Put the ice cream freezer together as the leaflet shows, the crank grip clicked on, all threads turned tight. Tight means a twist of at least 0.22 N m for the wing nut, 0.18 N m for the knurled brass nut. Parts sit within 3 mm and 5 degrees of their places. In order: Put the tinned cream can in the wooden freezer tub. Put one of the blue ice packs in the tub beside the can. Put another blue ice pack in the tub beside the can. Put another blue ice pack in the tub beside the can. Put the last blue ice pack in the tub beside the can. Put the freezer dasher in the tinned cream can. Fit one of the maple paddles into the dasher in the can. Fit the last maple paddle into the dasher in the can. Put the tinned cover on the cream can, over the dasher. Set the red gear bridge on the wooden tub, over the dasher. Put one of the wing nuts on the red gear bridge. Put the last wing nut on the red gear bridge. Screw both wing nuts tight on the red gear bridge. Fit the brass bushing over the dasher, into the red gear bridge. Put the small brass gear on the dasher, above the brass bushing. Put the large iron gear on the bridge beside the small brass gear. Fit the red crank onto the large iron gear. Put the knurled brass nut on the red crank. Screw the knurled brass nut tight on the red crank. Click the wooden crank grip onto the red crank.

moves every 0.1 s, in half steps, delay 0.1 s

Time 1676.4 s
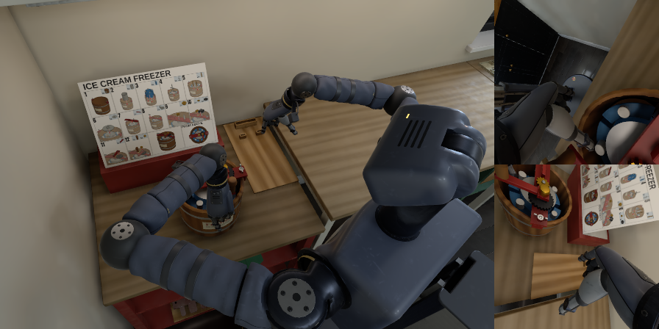C551 R541692446530595507407527524068t515490624i515602625m506544574r490540566l479539560e628651443 L495712378517592534499465594069t515511624i515396624m506456574r491460566l479461560e453645318

L498538501
L500538500
L500538500
L500536500
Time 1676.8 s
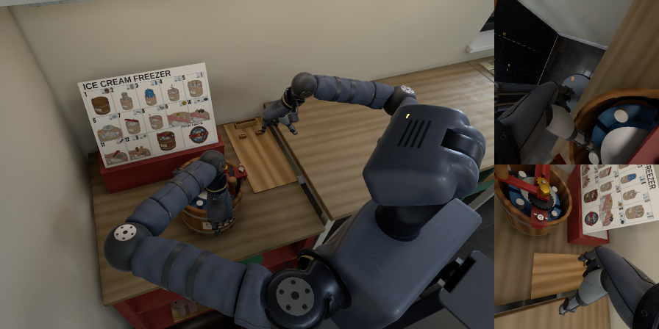C551 R541692446530595507407527524068t515490624i515602625m506544574r490540566l479539560e628651443 L494720378517592534499466594069t515511624i515396624m506456574r491460566l479461560e453649318

L500532500
L502528499
L502522499
L501518502
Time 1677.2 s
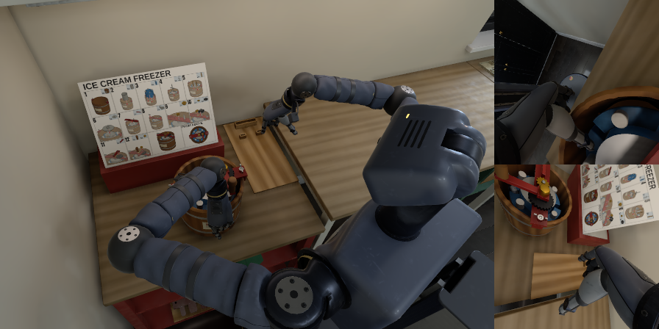C551 R541692446530595507407527524068t515490624i515602625m506544574r490540566l479539560e628651443 L494727378517592534499466594069t515511624i515396624m506456574r491460566l479461560e454653319

L501514502
L500510500
L500504500
hold
